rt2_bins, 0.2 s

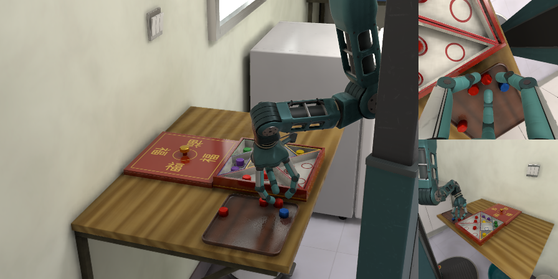R 177 71 41, -21 -7 -97, -73 67 11, 34, tips 0 -25 152, 22 12 152, -22 13 152. Base. Camera -495 1176 820, 57 -70 -43, -79 -61 -4

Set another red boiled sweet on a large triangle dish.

0 127 129 123 128 128 130 196 128 128 128 128 128 128 128 128 128 128 128 128
